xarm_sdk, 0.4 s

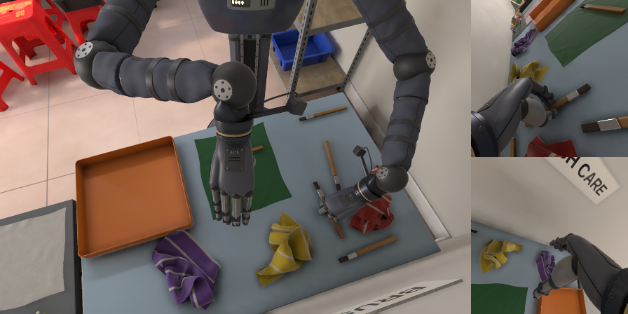R 611 -14 323, 0 0 -100, 100 0 0, 96, tips 15 -12 123, 21 106 124, 4 106 125, -13 107 122, -28 104 102. L 551 248 16, 0 1 -100, -34 94 0, 8, tips 15 -33 124, 24 -57 126, 6 -57 125, -9 -40 59, -21 -39 54. Base. Camera 797 -7 847, -45 -4 -89, -3 100 -3
right.set_servo_cartesian([610.6, -13.8, 322.8, -179.9, 0.0, 90.0])
right.set_gripper_position(850)
right.move_thumb(14.9, -12.0, 123.1)
right.move_index(21.1, 105.6, 124.2)
right.move_middle(3.9, 106.3, 125.3)
right.move_ring(-12.6, 106.7, 121.6)
right.move_little(-28.2, 104.3, 102.2)
left.set_servo_cartesian([551.2, 247.5, 16.0, 179.8, 0.3, -160.0])
left.set_gripper_position(75)
left.move_thumb(14.9, -33.2, 124.0)
left.move_index(24.1, -56.6, 125.5)
left.move_middle(6.1, -56.8, 125.3)
left.move_ring(-9.5, -39.9, 59.1)
left.move_little(-20.8, -39.2, 53.7)
base.move(0.0, 0.0, 0.0)

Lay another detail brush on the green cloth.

right.set_servo_cartesian([610.5, -13.8, 322.8, -179.9, 0.1, 90.0])
left.set_servo_cartesian([550.8, 247.3, 26.2, 179.8, 0.3, -160.0])
left.set_gripper_position(0)
left.move_thumb(15.9, -44.4, 120.5)
left.move_index(22.7, -50.2, 123.4)
left.move_middle(5.6, -51.4, 122.8)
left.move_ring(-9.5, -40.4, 57.4)
left.move_little(-20.9, -40.2, 51.4)
